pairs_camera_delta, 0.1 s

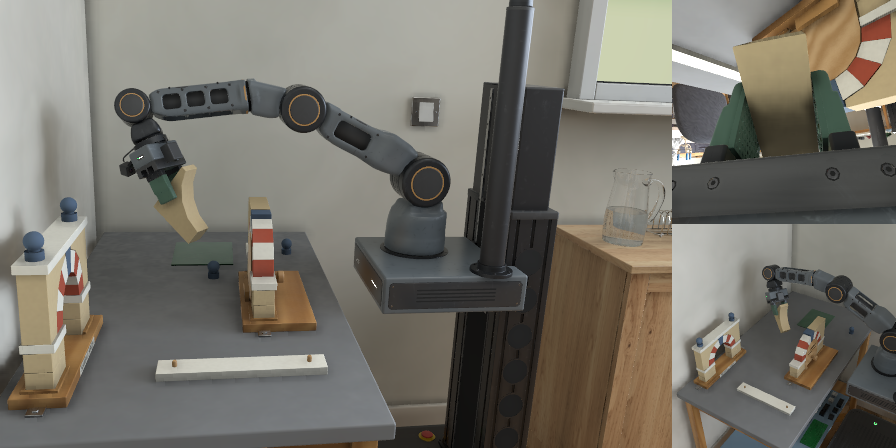R -328 -61 1298, 41 91 5, 38 -22 90, 40. Base. Camera 510, 5 -97 -25

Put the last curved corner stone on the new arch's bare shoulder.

position x=+21 y=-12 z=-16 rotation rx=+1.7 ry=-14.4 rz=+2.0 grip=-39 | base forward=+0 left=+0 turn_left=+0.0
